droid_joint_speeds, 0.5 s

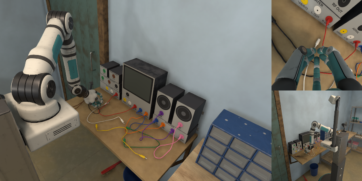R joints -42 57 121 48 -41 105, 510 242 55, 68 -5 -73, -30 -93 -22, 15, tips 0 -16 147, 15 -5 146, 9 13 146, -9 12 146, -15 -5 147. Torso joints 894. Base. Camera -96 -623 853, 63 55 -55, 69 -72 7

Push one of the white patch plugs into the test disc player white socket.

[0.09, 0.05, -0.16, 0.04, 0.07, -0.15, 0.90, 0.000, 0.000, 0.000, 0.000, 0.000, 0.000, 0.000, 0.000, 0.000, 0.000, 0.000, 0.000, 0.000, 0.000, 0.000, 0.000, 0.000, 0.000, 0.000]
